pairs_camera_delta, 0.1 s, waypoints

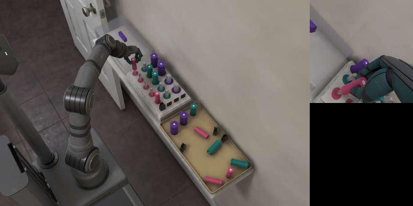R -95 -186 1581, 7 54 84, 84 -49 24, 13, tips 13 26 104, 18 52 105, 3 52 105. Base. Camera 1347, -4 -55 -83

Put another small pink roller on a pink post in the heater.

position x=+0 y=+5 z=+7 grip=-13 thumb thumb_x=+1 thumb_y=+13 thumb_z=-4 index index_x=+0 index_y=-8 index_z=-3 middle middle_x=+1 middle_y=-4 middle_z=-2 | base forward=+1 left=+0 turn_left=+0.0
